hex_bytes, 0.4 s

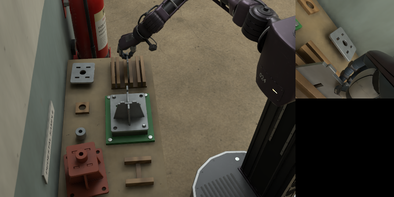R -68 997 1075, -1 98 20, -100 1 -9, 1, tips 15 35 104, 19 48 103, 3 49 106, -8 34 55, -18 33 50. Base. Camera 1088, 1 76 65, 100 -1 0

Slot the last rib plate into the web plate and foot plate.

7C48086C9800800800FFF800800800800800800800800800800800800800800800800800800
